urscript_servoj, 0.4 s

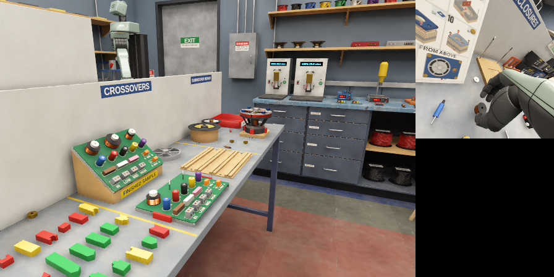R joints -47 37 63 2 -62 -3, 570 561 908, 2 2 -100, 65 76 2, 39, tips 19 27 148, 31 85 150, 8 85 150, -14 48 79. Torso joints 700. Base. Camera 1926 1613 1279, -88 -39 -28, -40 92 0
servoj([-0.8196, 0.6442, 1.1001, 0.0267, -1.0760, -0.0443])
rq_move(168)
set_thumb([0.019, 0.027, 0.148])
set_index([0.031, 0.085, 0.150])
set_middle([0.008, 0.085, 0.150])
set_ring([-0.014, 0.048, 0.079])
set_torso([0.700])
set_base([0.000, 0.000, 0.0000])

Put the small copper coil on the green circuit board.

servoj([-0.8005, 0.6793, 0.9514, 0.0434, -0.9607, -0.0700])
rq_move(166)
set_thumb([0.020, 0.027, 0.149])
set_index([0.031, 0.085, 0.151])
set_middle([0.008, 0.086, 0.150])
set_base([0.000, 0.000, -0.0002])
